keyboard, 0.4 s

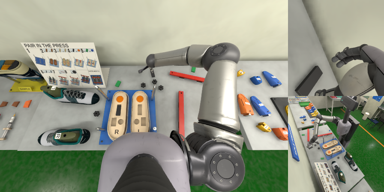R 52 565 478, 22 97 4, -21 0 98, 57, tips 13 5 104, 20 74 106, 5 74 105, -8 34 56. Base. Head 0 66. Camera 1442, 0 91 41, 100 0 0

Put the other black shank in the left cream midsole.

> d1 f2 w1
